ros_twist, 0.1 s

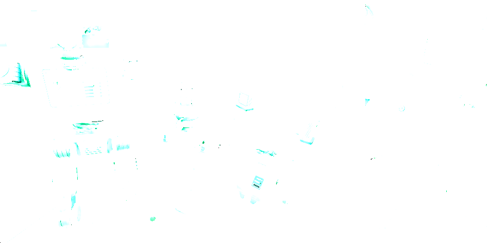R 340 28 1102, 0 0 -100, 0 -100 0, 94. L 586 307 997, 0 1 -100, 72 69 1, 94. Camera 1081 143 1381, -86 27 -43, 28 96 3

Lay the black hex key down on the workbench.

finished: true
